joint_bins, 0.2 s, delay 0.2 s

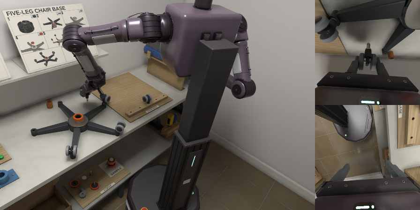R joints -41 2 -5 128 34 -87 45, 239 -244 176, 0 0 -100, 96 26 0, 110. L joints 60 67 -120 95 3 -42 117, 462 421 131, 59 27 -76, -39 92 3, 46. Torso joints 900. Base. Camera -778 628 961, 70 -41 -58, -42 -90 13

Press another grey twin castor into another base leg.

128 128 128 128 128 128 128 255 119 115 134 80 133 164 129 84 128 128 128 128
